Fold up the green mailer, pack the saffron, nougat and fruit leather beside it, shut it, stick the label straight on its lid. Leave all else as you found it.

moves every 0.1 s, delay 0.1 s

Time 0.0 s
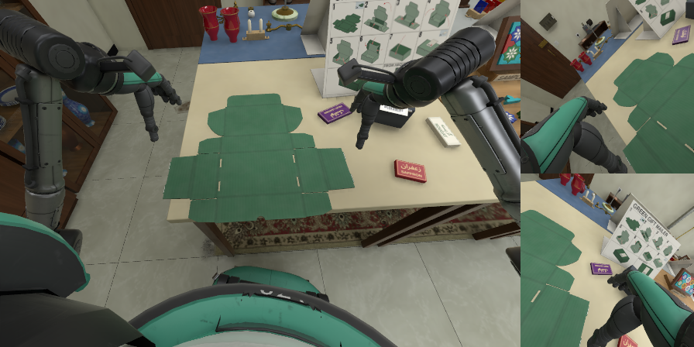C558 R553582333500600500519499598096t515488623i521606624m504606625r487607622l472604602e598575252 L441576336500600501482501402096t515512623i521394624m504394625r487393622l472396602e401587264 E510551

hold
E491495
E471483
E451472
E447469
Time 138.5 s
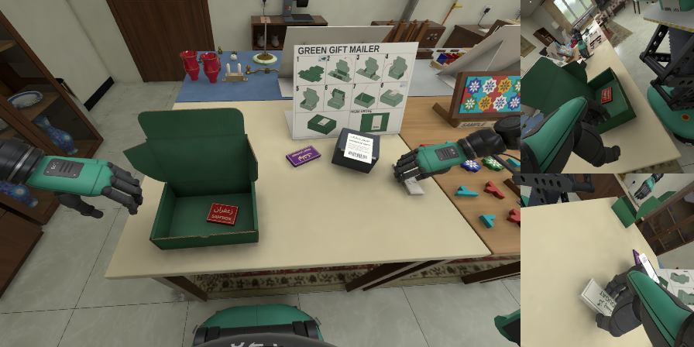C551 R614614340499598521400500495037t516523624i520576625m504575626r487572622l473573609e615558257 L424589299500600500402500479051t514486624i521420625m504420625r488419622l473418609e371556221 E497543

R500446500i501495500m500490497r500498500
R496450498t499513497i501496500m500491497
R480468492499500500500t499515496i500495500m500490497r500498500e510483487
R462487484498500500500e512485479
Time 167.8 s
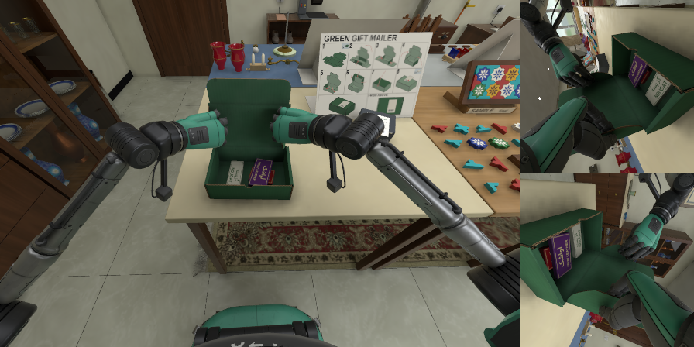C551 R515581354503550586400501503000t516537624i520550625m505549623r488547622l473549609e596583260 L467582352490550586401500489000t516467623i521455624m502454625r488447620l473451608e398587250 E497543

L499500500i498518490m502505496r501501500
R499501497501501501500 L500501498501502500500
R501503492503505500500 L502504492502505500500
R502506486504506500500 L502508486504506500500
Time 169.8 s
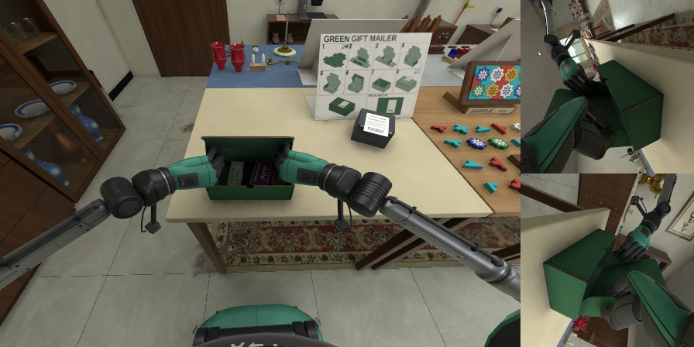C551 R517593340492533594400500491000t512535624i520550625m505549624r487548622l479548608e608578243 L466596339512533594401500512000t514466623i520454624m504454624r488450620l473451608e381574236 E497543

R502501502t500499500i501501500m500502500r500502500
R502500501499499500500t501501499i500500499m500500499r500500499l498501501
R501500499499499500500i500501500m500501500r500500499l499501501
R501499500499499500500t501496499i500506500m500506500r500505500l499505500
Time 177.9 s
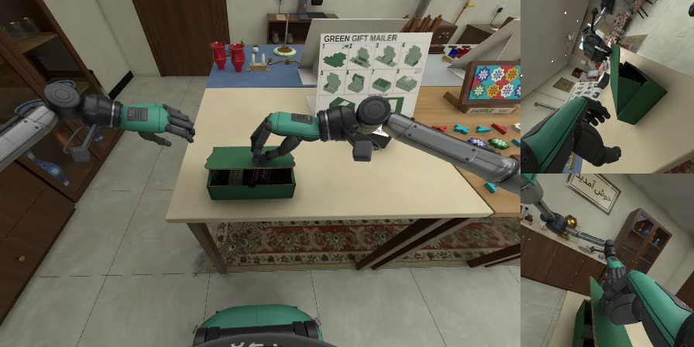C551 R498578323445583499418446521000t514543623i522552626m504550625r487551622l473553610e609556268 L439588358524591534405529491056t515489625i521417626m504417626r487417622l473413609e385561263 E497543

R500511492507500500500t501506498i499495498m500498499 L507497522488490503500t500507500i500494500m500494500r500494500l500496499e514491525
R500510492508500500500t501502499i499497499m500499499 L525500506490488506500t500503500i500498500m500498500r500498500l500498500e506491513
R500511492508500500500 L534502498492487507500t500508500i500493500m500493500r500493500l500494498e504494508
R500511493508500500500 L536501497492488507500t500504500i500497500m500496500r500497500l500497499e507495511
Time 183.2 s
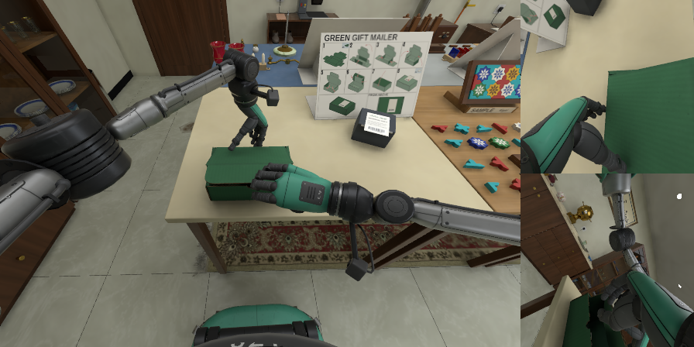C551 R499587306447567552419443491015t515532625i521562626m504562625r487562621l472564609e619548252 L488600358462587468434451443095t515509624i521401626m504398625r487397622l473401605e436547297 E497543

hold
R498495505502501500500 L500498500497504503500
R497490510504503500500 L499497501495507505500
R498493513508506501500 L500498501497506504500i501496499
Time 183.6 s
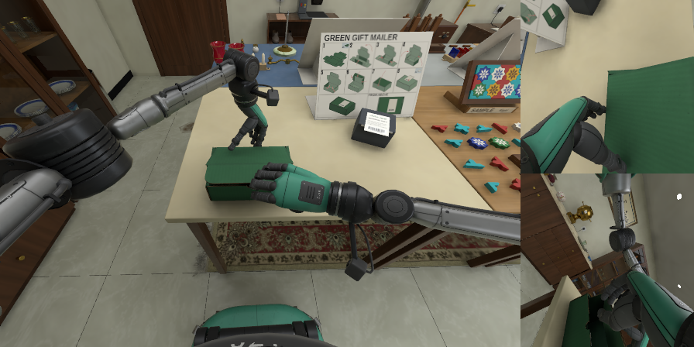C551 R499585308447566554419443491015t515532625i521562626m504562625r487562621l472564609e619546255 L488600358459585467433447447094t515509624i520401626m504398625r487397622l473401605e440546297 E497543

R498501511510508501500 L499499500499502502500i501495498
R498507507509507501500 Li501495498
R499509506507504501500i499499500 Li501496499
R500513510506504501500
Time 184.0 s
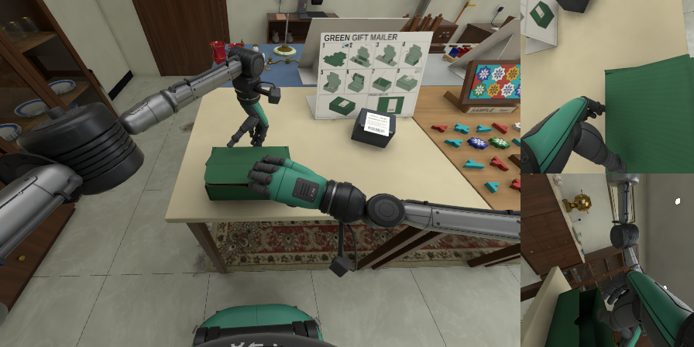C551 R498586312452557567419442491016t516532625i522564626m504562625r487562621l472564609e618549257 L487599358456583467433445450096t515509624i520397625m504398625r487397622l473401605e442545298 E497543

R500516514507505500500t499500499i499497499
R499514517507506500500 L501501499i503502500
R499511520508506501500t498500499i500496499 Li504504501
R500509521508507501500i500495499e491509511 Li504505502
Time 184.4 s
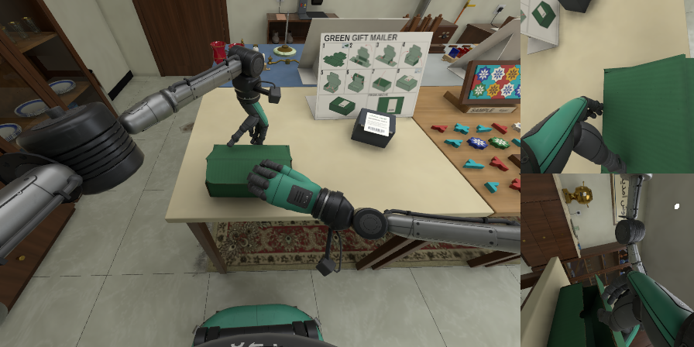C551 R497591318456549575419442490017t516531624i521564626m504562625r487562621l472564609e615555259 L488599359456584467434445449096t515509624i519393624m504398625r487397622l473401605e442545298 E497543

R500508520507506500500i500497499r500498500l500499500 Li504505501
R500508519505504500500t500507499i500496499m500498500r500495500l500495500 Li504505501
R500508517501501500500t500509498 Li504505501
R502506511493497499500t500509497i500498499r500499500l500501500 Li505505501
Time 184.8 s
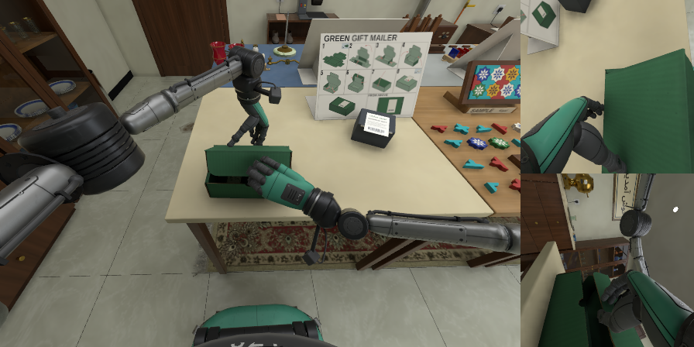C551 R497594325459543581419442490010t516535623i521559625m504561625r487560622l472560609e612557263 L487599359456583467434445449096t514510624i520396625m504398625r487397622l473400605e442545298 E497543

R502503505487492498500t500507498i499497499m500497499r500499500l500501500
R503500501486490498500t500505498 Li505503500
R503500500486490498500t500505499i500497499l500499500 Li504501500
R502500500486491498500t500504499m500498500r500498500l500497500e501479511 Li503500499
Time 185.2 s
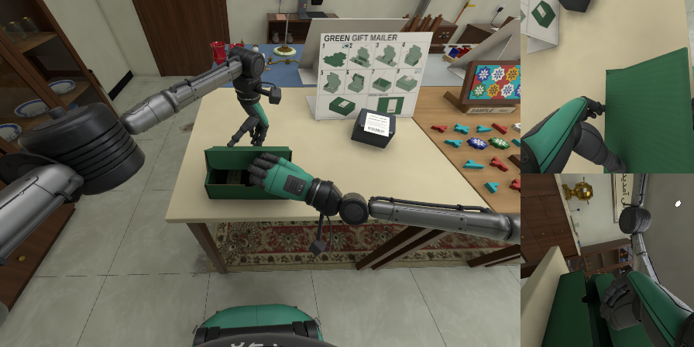C551 R498595325451557566419442489000t516543621i520556624m504558624r487559621l474561609e613554263 L487600359456583467434445449096t515509624i522399626m504398625r487397622l473400605e442545297 E497543

R501501500486492498500t501504499i500497500r500498500 Li503499499
R502501501485491498500t501505498i500496499m500498499r500496500l498496500 Li503498498
R502501501484490498500t501506498i500495499m500498499e489456525 Li503497498
R503502500484490497500t500499501i500499500m500500501r500497500l497497500 Li503496498
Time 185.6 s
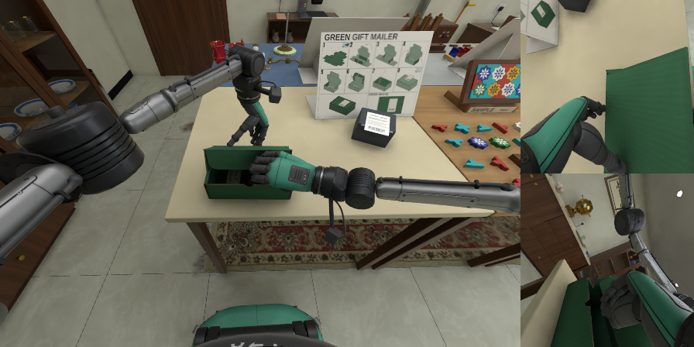C551 R498595324445567549419442490000t516545621i521555624m504556624r487556622l476558609e611538271 L487599358456583467434445450096t515509624i522398625m504398625r487397622l473400605e442545297 E497543

R502503500489494497500t499493503i500502501m500502502 Li503496498
R502501502495498498500t499494502i500501500m500501501r500498500l496498500 Li503495497
Rt500502499i500497499m500498499 Li502495497
Rt502517493i499490497m500495498 Li502495497
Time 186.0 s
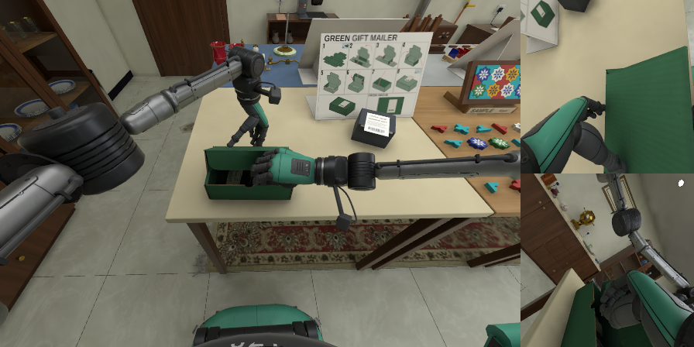C551 R499596323443574537419442490000t515540623i521555624m504556625r487553622l476555609e609531275 L487599358456583467434445450096t515509624i522396625m504398625r487397622l473400605e442545298 E497543

Rt502519493i499490497m500495498 Lt501500500i502495497
Rt502511496i499494498m500497499 Li502495497
Rt501502500i500496499m500500501r500499500l496498501
R499502501t500494502i501500500m500501501r500498500 L500502498501500498500i501496497
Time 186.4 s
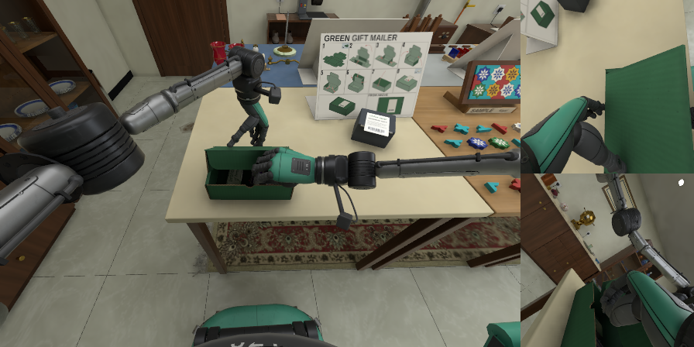C551 R499596323443574536419443491000t515546621i521555625m504553624r487552621l476554609e609531275 L487599358456583467434445450096t515509624i522394624m504398625r487397622l473400604e442545298 E497543

R498505499499503500500 L500504497504498494500
R498506497499504500500i500499500 L499505496507497491500t501499500
R499505496t502510496i499493498m501497499l496500500 L497506495507497490500i501496498
R500505495t504524489i498487494m501494497 L497507494507498490500i501496497
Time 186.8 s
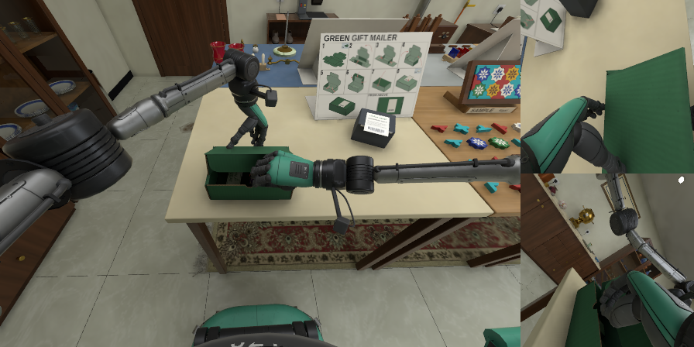C551 R498598321445574538418442494000t515543622i521553625m504553624r487551621l477551608e610535274 L488600358465590473430456443096t514513623i522393624m504398625r487397622l473399604e431549296 E497543

R500507494t504526487i499486493m501493497 L496508494507498491500t503495502
R500506493t503516492i500490495m500496498 L496509494507498491500t503493502
R500503492t502506497i500494498m500498500 L496510494507498490500t503493502i501497498
R500497492t500497501i499499500m499501501 L496511495508498489500t503492502i501498498
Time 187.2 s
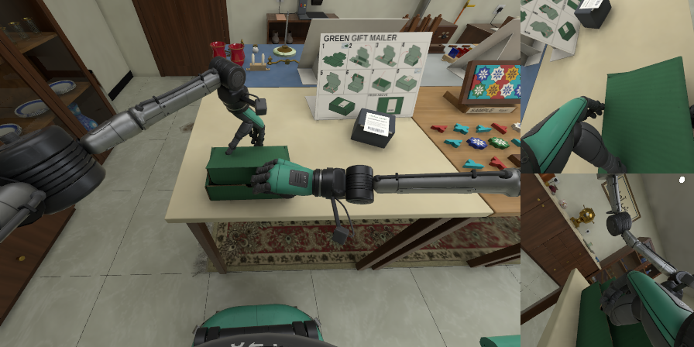C551 R498600318444574538419442494000t515548621i522554624m504552624r487551622l478551608e611538272 L487601357475595480428468438096t515512623i521392623m504398625r487397622l473399604e421554293 E497543

R500489492t500493502i499501501m500502501 L496511495509499488500
R500486495m500501500 L497509496508500490500t501493502i502499499
R500491497 L498508496506500493500t500493501i502500499
Rt500498501i500497500m500497500 L499506497504500495500
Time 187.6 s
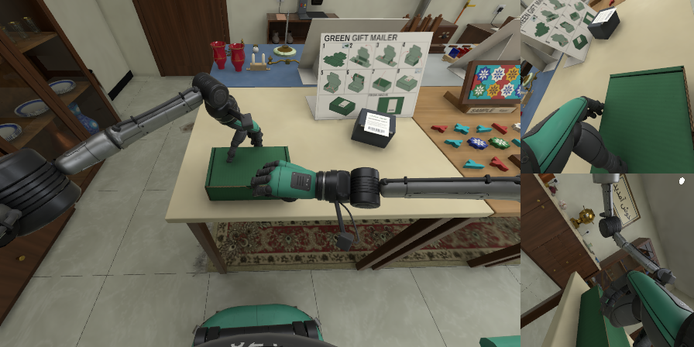C551 R498596315445574538418442494000t515541623i521555625m504554625r487551621l473553609e613537270 L486604356490599491426486434096t516510623i521392623m504398625r487397622l473399604e412559288 E497543

Rt500499501i500496500 Lt500494501
R499500501t500500501 Li501499499
Rt500501501 Li501499499
Rt500502501 Li501499499
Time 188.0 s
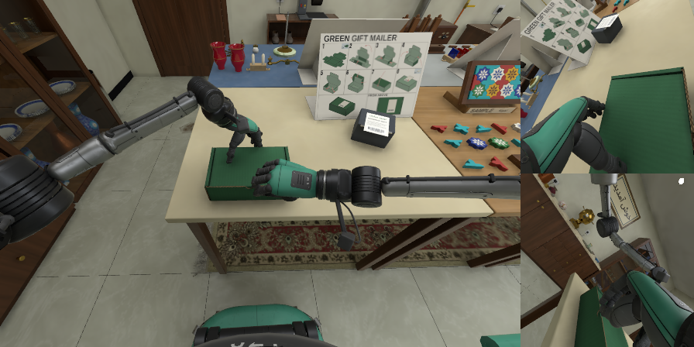C551 R498596315445574538418442494000t514540624i521552626m504551625r487551621l472553609e613537270 L486603356491599492426488433096t516510623i521393624m504398625r487397622l473399604e411559287 E497543

R505497502500501500500t501497501i500505500m500505501r500506500l499506500 L499507500498500501500t500494501i501499499
R513494504500504501500t501497500m500505500 L500505503495498505500i501499499
R520491505499507502500t500496500i500505500m500506500r500506500l500506500 L502502505493496508500i501499499
R522490505499508502500r500504500 L504498505492496508500i501499499
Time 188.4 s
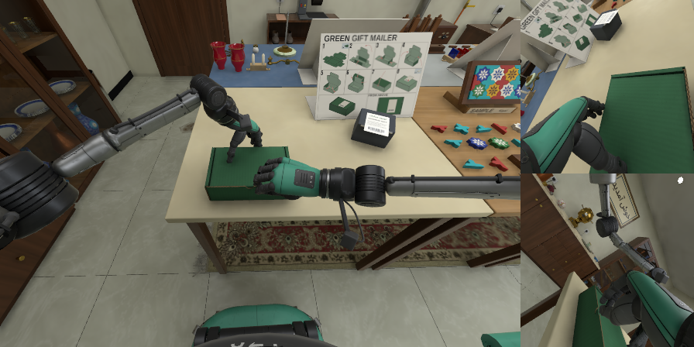C551 R502594316446574540419442497003t515538625i521556626m504555625r487556621l472558609e616536264 L486604356486598486429480433096t516508623i521395624m504398625r487397622l473399604e417557290 E497543

R522490505499507502500t500496500i500503500m500504500r500504500l501504500 L503494505491496509500t499498500i500498499
R521490505499507502500 L502493506491496509500t499503500i499500500
R521492507499507502500t500496500i500504500m500504500r500503500l500504500 L496489504496497505500i499500500
R523495509499507503500 L484483500503501498500t500503500
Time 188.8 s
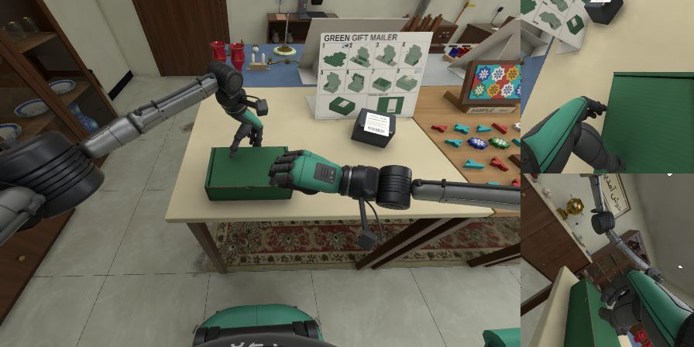C551 R511590318448573545421439507011t515534625i521559626m504560625r487560621l473562609e620535254 L487602358475593472436463433094t515507624i521398625m504398625r487397622l473399604e426552294 E497543

R523496512500507503500t500497500i500504500m500503500r500503500l500503500 L474478498509503492500i500499500e459497488
R523498514501507503500 L471477497510504490500
R524499515501508503500t500497500i500503500m500503500r500504500l500503500 L471481495508507490500t500493501i500503500m500505500r500504499l500504502
R525500515501508503500 L472491493505512491500i500509500r500509499
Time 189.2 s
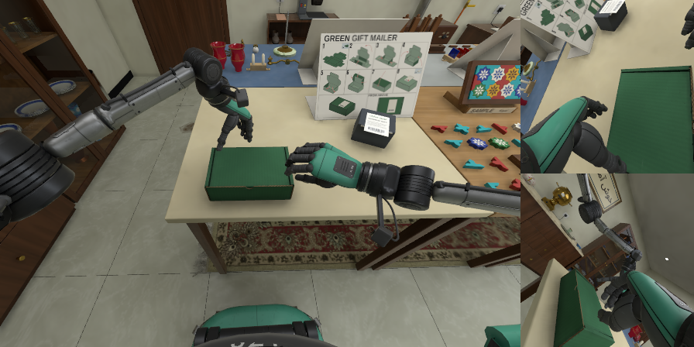C551 R522589324449570550425435515018t515531625i521564626m504563625r487564621l473566609e623536248 L477593358484598485430478432096t515509624i521398625m504398625r487398622l473399604e409552288 E497543

R525499516501507503500t500496500i500503500m500503500r500504500l500503500 L471498492504515492500t500489500i500512500m500510500r500511500l500508504
R524499516501507503500r500502500 L470500491503516492500t500490499i500511499m500512500r500513500l500511503
R524499516501508503500t500496500i500503500m500504500r500503500l500503500 L469499491503516491500t500490500i500511500m500512500r500513500l500511502
R524499515500508504500m500503500 L469499492503516491500t500489500i500512500m500512500r500512500l500510501
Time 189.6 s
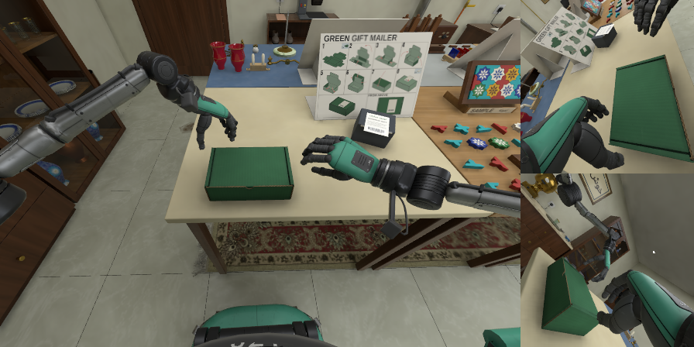C551 R534588331453567558431431523026t515526625i521567626m504567625r487568621l473570609e623536243 L463591354496600495413494451065t515494624i521414625m504413625r487415621l473414609e396555279 E497543

R524499515501508504500t500497500i500503500m500504500r500503500l500504500 L470499492503516491500t500488500i500513500m500512500r500512500l500511500
R524499515501508503500m500502500 L470499492503517492500t500490500i500512500m500512500r500512500l500512500
R525500516501507503500t501497500i500504500m500503500r500503500l500504500 L469499492503517492500t500497500i500505500m500505500r500505500l500504500
R525500516501507503500 L469500492503516492500t500497500i500505500m500505500r500505500l500505500
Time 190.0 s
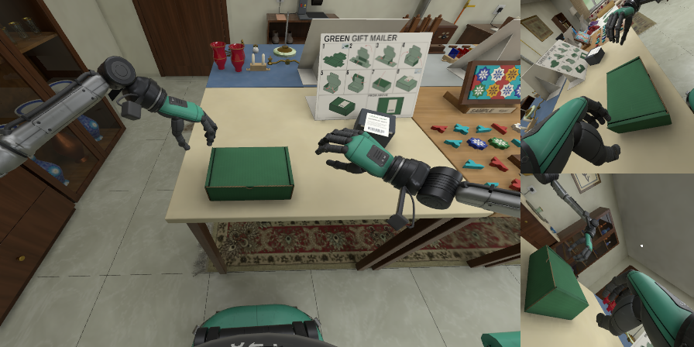C551 R544588338456563563438427530033t515523625i521571626m504571625r487571621l473574609e624537241 L450591351508600501404508473040t515482624i521428625m504426625r487429622l473426609e390557272 E497543

R519499512501506502500 L476500494503512493500t500497500i500505500m500505500r500505500l500505500
R509499505t500499500 L489500497t500496500i500505500
L498500499500502500500t500495500i500505500m500505500r500505500l500505500
Lt500495500i500505500m500505500r500505500l500505500
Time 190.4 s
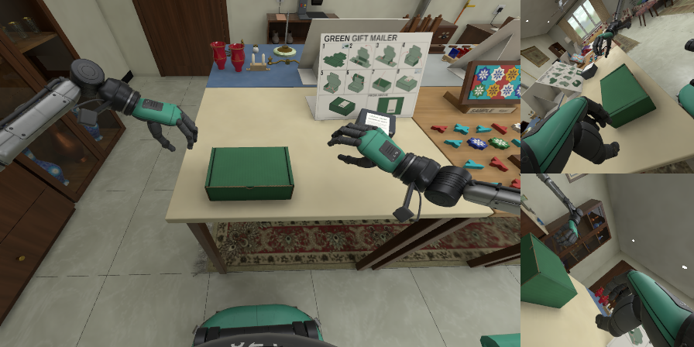C551 R549588341458562566441426532036t515522625i521573626m504572625r487573621l473575609e624537241 L444591350514599503402514484032t515479625i521433625m504431625r487433622l473431609e389558270 E497543

Lt500495500i500505500m500505500r500505500l500505500
Lt500495500i500505500m500505500r500505500l500505500
Lt500494500i500505500m500505500r500505500l500505500
Lt500494500i500505500m500505500r500505500l500505500
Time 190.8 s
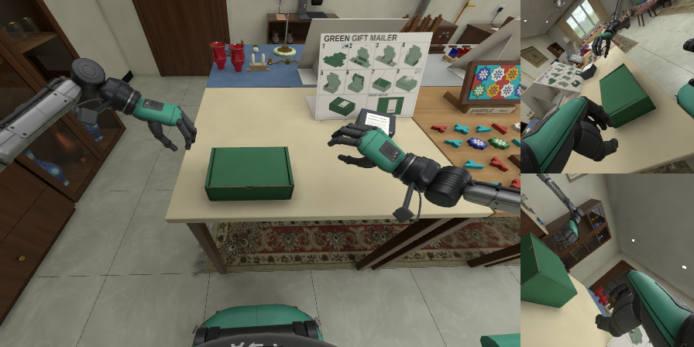C551 R549588341458562566441426532036t515521625i521573626m504572625r487573621l473575609e624537240 L444591350513599502402514485017t515472625i521441626m504439625r487441622l473438609e389558270 E497543

Lt500494500i500506500m500505500r500505500l500505500
R500499500500500501500 Lt500494500i500506500m500505500r500505500l500505500
R499498501 Lt500494500i500506500m500505500r500505500l500505500
R497496503502500501500 Lt500494500m500505500l500504500
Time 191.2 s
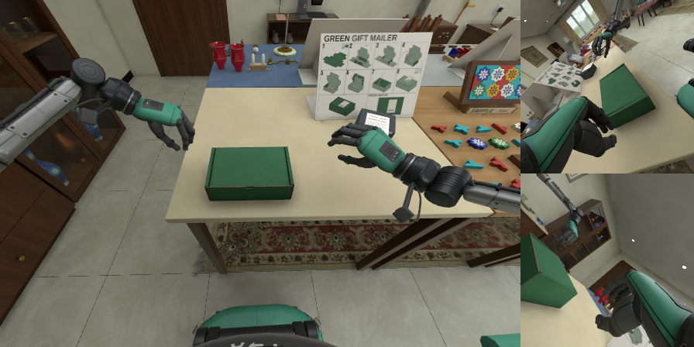C551 R549587341457562566442425532036t515521625i521573626m504572625r487573621l473575609e624537241 L444591350513599502402513485003t515464625i521447626m504445625r487447622l473445609e389558270 E497543

R495494504504500502500 Lt500494500m500505500
R493491506505501503500 Lt500494500
R492488508506501504500 Lt500491497i500505498m500502499
R490486510507502506500e497505510 Lt501487495i499507497m500503498
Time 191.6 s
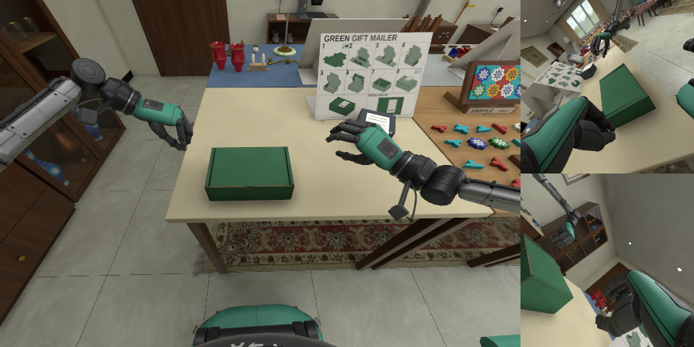C551 R546583344455555571445421527036t515521625i521573626m504573625r487573621l473575609e623537244 L444591350513599502402513485000t515459625i521449626m504450625r487449622l473447609e389558270 E497543

R490484512508503507500e497507511 Lt501491497i499506498m500502499
R491484514508505508500e496510512 Lt501496499i500504499m500501500
R493482517509507509500e495512513 Lt501498499i500504498
R496484518509510510500e495515512 Lt501498499i500503499m501500500
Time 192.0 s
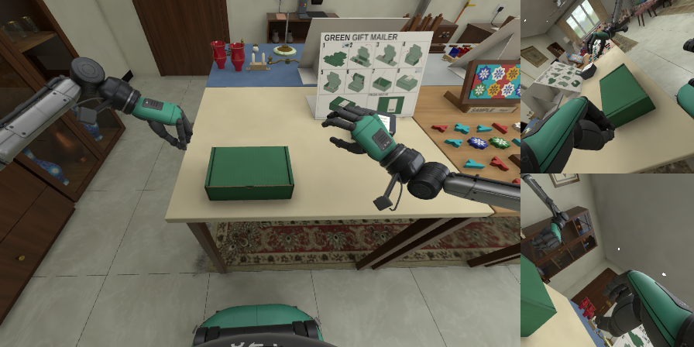C551 R543576351455541579456412520036t515521625i521573626m504573625r487573621l473575609e622541249 L444590350513599502402513485000t515459624i521449626m504450625r487449622l473447609e389557270 E497543

R501485519508513511500e494516512
R507489519507517511500e493520510
R513494519505520511500e493523507
R521500518502522510500e492525504 Lt500496498
